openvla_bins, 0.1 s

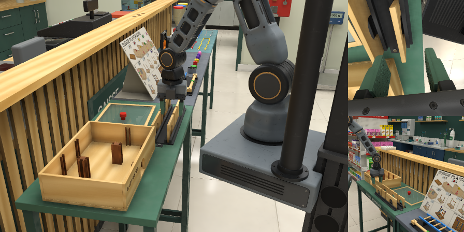R -7 -21 1208, -1 91 41, 99 7 -12, 52. Base. Camera 600, 1 -91 -41

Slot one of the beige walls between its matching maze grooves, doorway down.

126 130 128 128 131 128 140 128 128 128
